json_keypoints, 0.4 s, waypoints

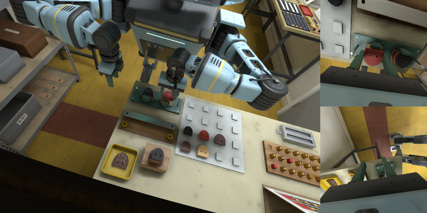R 374 -168 110, 0 0 -100, -100 0 0, 46. L 343 81 69, 0 2 -100, 0 -100 -2, 53. Base. Camera 794 61 650, -55 0 -84, -23 96 15
{"right": {"points": [374.6, -167.2, 230.4, 407.1, -167.5, 110.3, 341.5, -167.6, 110.4]}, "left": {"points": [343.0, 79.2, 189.2, 343.0, 44.9, 68.6, 343.0, 118.0, 69.9]}, "base": [0.0, 0.0, 0.000]}

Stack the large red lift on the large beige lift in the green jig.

{"right": {"points": [374.1, -167.3, 230.4, 407.1, -167.3, 110.4, 341.5, -167.6, 110.3]}, "left": {"points": [343.0, 79.1, 178.8, 343.0, 48.8, 58.2, 342.9, 114.1, 59.5]}, "base": [-0.7, 0.1, 0.000]}
